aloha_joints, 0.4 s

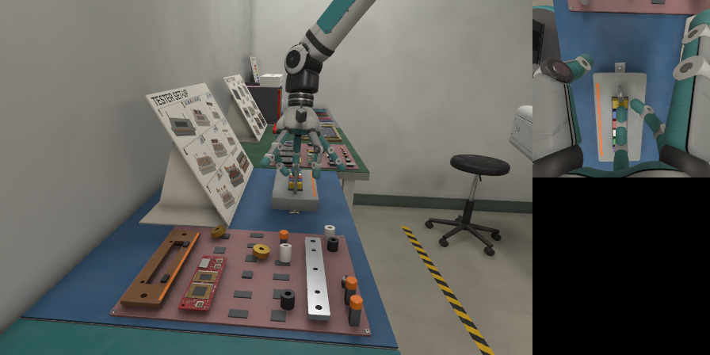R joints 8 40 100 20 48 13, 589 -5 81, -6 27 -96, 81 -54 -20, 62, tips 0 -73 146, 112 -37 130, 14 19 147, -12 17 146, -112 -37 129. Torso joints 694. Camera 358 720 322, 37 -87 -32, -92 -40 2
[0.133, 0.690, 1.741, 0.353, 0.842, 0.221, 0.39, 0.000, -0.073, 0.146, 0.112, -0.037, 0.130, 0.014, 0.019, 0.147, -0.012, 0.017, 0.146, -0.112, -0.037, 0.129, 0.694]

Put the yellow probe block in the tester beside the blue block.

[0.041, 0.617, 1.811, 0.327, 0.815, 0.325, 0.33, 0.000, -0.055, 0.147, 0.113, -0.037, 0.129, 0.014, 0.019, 0.147, -0.013, 0.018, 0.147, -0.113, -0.037, 0.129, 0.694]
